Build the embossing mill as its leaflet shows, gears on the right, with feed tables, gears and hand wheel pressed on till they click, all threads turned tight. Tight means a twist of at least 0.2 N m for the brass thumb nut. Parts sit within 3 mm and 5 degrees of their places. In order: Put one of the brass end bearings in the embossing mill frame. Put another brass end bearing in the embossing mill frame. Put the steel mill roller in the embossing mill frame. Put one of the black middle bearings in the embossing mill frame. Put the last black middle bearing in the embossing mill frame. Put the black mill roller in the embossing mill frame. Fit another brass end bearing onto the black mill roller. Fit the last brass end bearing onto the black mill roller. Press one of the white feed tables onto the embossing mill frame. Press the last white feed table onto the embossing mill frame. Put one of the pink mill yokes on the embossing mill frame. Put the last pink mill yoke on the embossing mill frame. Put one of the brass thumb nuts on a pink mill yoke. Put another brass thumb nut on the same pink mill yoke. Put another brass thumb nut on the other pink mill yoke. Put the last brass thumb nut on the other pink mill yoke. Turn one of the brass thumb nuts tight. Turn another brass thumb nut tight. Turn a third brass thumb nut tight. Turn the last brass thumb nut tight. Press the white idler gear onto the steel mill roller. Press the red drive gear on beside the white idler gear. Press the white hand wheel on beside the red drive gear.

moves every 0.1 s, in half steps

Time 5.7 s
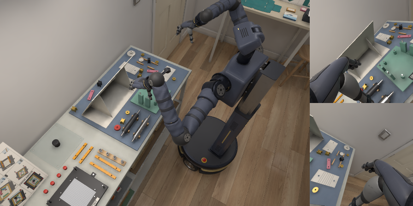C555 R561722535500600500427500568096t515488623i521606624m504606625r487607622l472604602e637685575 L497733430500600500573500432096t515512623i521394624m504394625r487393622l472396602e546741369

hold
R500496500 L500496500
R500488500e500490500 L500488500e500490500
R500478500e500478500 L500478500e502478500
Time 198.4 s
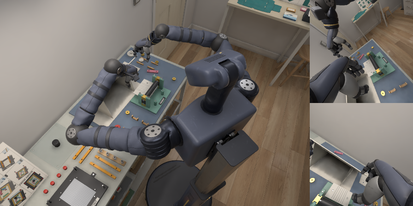C555 R493715478497599490413502549041t515509624i515585625m506544574r490540566l478539559e595683475 L483714431500600500452500412034t515477625i521428625m504429626r488428622l473426609e433703350

B500500519
B500500525
R498500496 B500500531
L499500497 B500500537
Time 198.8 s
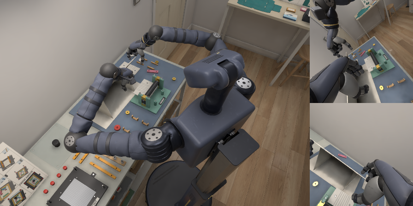C555 R484715473497599489410502543041t515509624i515585625m506544574r490540566l478539559e586683477 L477714425500600500459500409034t515477625i521428625m504429626r488428622l473426609e433703341

B500500542
B500500547
R498498499 B500500551
L498498499 B500500556
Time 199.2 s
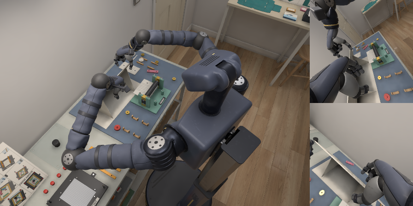C555 R468715460499599489405502530041t515509624i515585625m506544574r490540566l478539559e569683478 L467715411500600500472500404034t515477625i521428625m504429626r488428622l473426609e436703322

B500500561
B500500565
R500500497 L500500497 B500500568
B500500572
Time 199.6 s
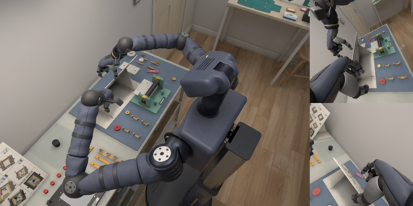C555 R449715439501599489401502511041t515509624i515585625m506544574r490540566l478539559e544683476 L457714391500600500490500400034t515477625i521428625m504429626r488428622l473426609e443703297

B500500576
B500500579
B500500581
B500500583
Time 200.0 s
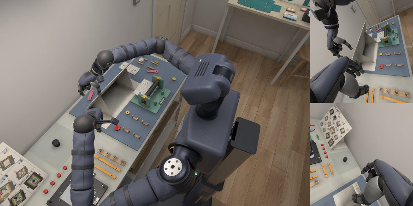C555 R433715413503599489400502491041t515509624i515585625m506544574r490540566l478539559e515683466 L451714368500600500510500401034t515477625i521428625m504429626r488428622l473426609e458703270

B500500584
B500500586
B500500587
B500500588
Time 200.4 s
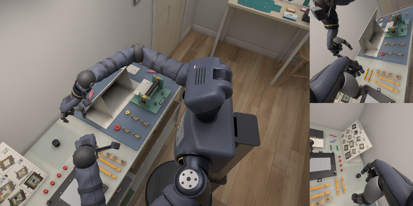C555 R421715372506599491407502463041t515509624i515585625m506544574r490540566l478539559e488683449 L450714334500600500538500408034t515477625i521428625m504429626r488428622l473426609e482703244

R500498498 B500500588
B500500587
B500500587
B500500586
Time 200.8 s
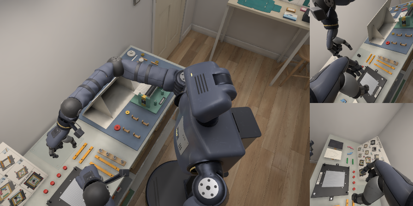C555 R420715333508599493419502441041t515509624i515585625m506544574r490540566l478539559e464683425 L458715304500600500561500420034t515477625i521428625m504429626r488428622l473426609e512703226

R502500502 B500500584
B500500582
B500500580
B500500577
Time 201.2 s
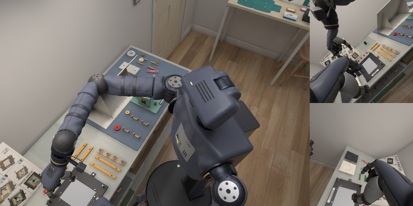C555 R428715297510599495436502423041t515509624i515585625m506544574r490540566l478539559e449683397 L473714278500600500578500438034t515477625i521428625m504429626r488428622l473426609e543703216

B500500573
B500500570
B500500567
B500500563
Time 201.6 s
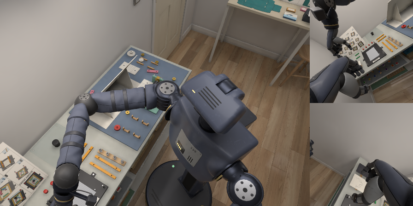C555 R442715269511599497454502411041t515509624i515585625m506544574r490540566l478539559e442683371 L490714260500600500590500455034t515477625i521428625m504429626r488428622l473426609e572703213

B500500558
R499498502 B500500553
B500500549
B500500544
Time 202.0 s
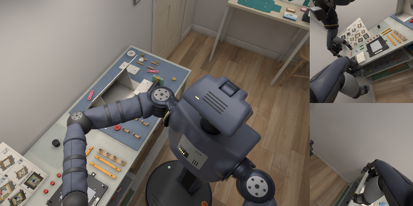C555 R457715249511599499469502405041t515509624i515585625m506544574r490540566l478539559e440683350 L505714248500600500596500471034t515477625i521428625m504429626r488428622l473426609e594703216

R500500503 B500500538
L499500501 B500500533
R497500503 B500500527
B500500522
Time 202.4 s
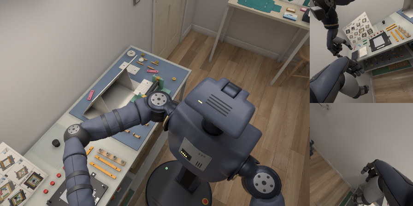C555 R468715239511599500479502402041t515509624i515585625m506544574r490540566l478539559e440683337 L516715242500600500598500480034t515477625i521428625m504429626r488428622l473426609e607703219

B500500516
R500500503 L497498503 B500500510
hold
R498500501 B495500503
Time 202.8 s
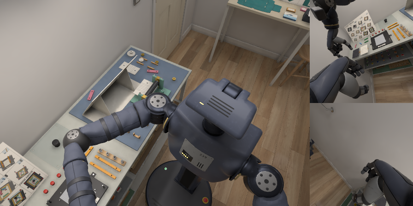C555 R471715235511599500482502402041t515509624i515585625m506544574r490540566l478539559e441683333 L519714241500600500599500484034t515477625i521428625m504429626r488428622l473426609e611703220

B485500508
B475500515
L509496508 B465499521
L511496507 B456499527
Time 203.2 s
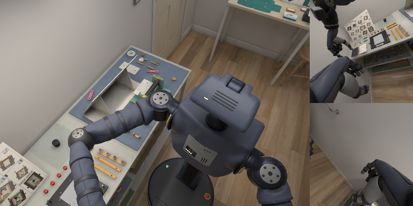C555 R481716239511599501486503401041t515509624i515585625m506544574r490540566l478539559e447683336 L529715246500600500599500488034t515477625i521428625m504429626r488428622l473426609e622703229

R508496504 B448499531
B441498535
B436498539
L502498503 B433498540
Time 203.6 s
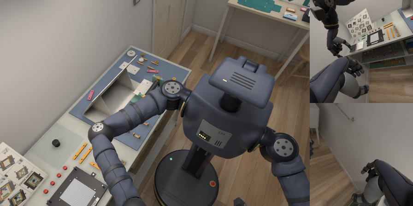C555 R508716250511599502496502400041t515509624i515585625m506544574r490540566l478539559e464683343 L554715262500600500600500498034t515477625i521428625m504429626r488428622l473426609e649703255

B431498540
B431497542
B432497541
B436498538
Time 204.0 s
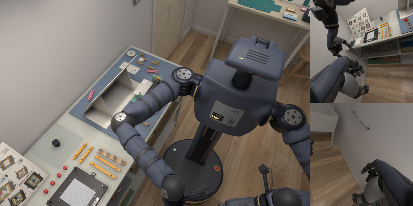C555 R538715267510599503509502400041t515509624i515585625m506544574r490540566l478539559e483683353 L583714285500600500599500510034t515477625i521428625m504429626r488428622l473426609e677703290

B440498533
B447498531
B455499527
B464499521
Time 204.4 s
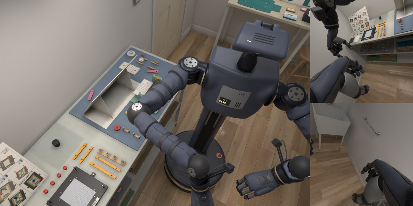C555 R559715284510599504518502402041t515509624i515585625m506544574r490540566l478539559e496683364 L603714306500600500598500519034t515477625i521428625m504429626r488428622l473426609e696703319

L496502495 B473499516
R494502496 L494502496 B483500510
B493500501
B499500493
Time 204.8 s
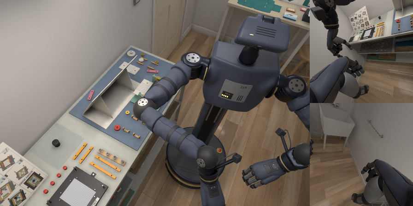C555 R566715291510599504521502402041t515509624i515585625m506544574r490540566l478539559e500683368 L609714314500600500597500523034t515477625i521428625m504429626r488428622l473426609e701703329

R496504495 B501500481
B501500468
R497500503 B500500456
L496498506 B500500446
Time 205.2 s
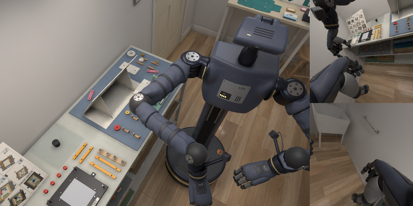C555 R554716294510599504513502401041t515509624i515585625m506544574r490540566l478539559e495683378 L598715313500600500599500514034t515477625i521428625m504429626r488428622l473426609e692703322

L495498504 B500500437
R496500502 B500500430
B500500425
B500500422
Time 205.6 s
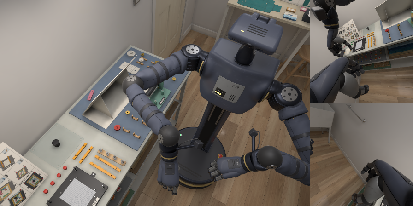C555 R527716309511599502492502400041t515509624i515585625m506544574r490540566l478539559e487683403 L574714319500600500600500494034t515477625i521428625m504429626r488428622l473426609e668703308

B500500422
B500500424
B500500427
B500500433
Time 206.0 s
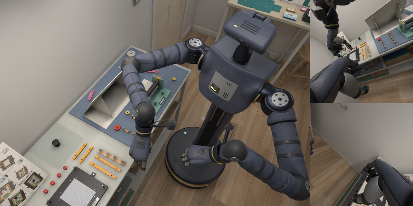C555 R501715332511599499470502405041t515509624i515585625m506544574r490540566l478539559e484683432 L550714331500600500596500472034t515477625i521428625m504429626r488428622l473426609e639703299

B500500441
B500500451
B500500462
R504498498 B500500474
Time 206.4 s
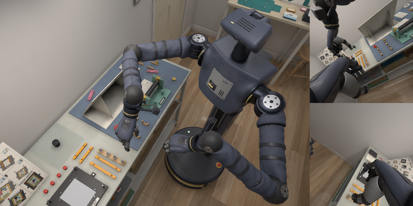C555 R487715350511599497456502410041t515509624i515585625m506544574r490540566l478539559e485683452 L535714342500600500590500457034t515477625i521428625m504429626r488428622l473426609e618703296

L504500498 B500500486
R503498495
hold
hold
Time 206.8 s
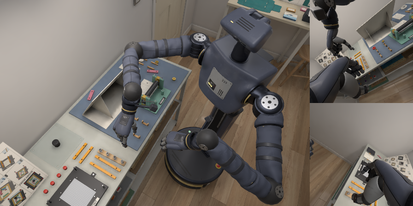C555 R486715352511599497454502411041t515509624i515585625m506544574r490540566l478539559e486683455 L533714343500600500589500455034t515477625i521428625m504429626r488428622l473426609e615703296

L500500500
hold
L500500500
hold
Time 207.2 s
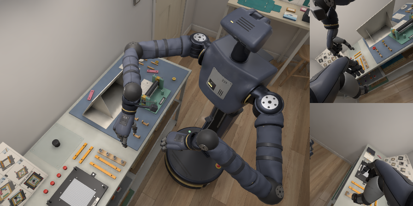C555 R486715352511599497454502411041t515509624i515585625m506544574r490540566l478539559e486683454 L533714343500600500589500455034t515477625i521428625m504429626r488428622l473426609e615703296

hold
hold
hold
E491502
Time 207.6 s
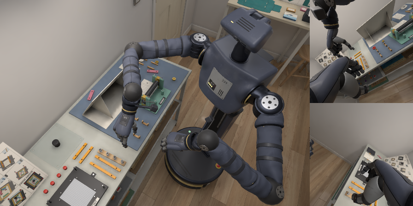C555 R486715352511599497454502411041t515509624i515585625m506544574r490540566l478539559e486683454 L533714343500600500589500455034t515477625i521428625m504429626r488428622l473426609e615703296

E468507
E436513
E402520
E377526
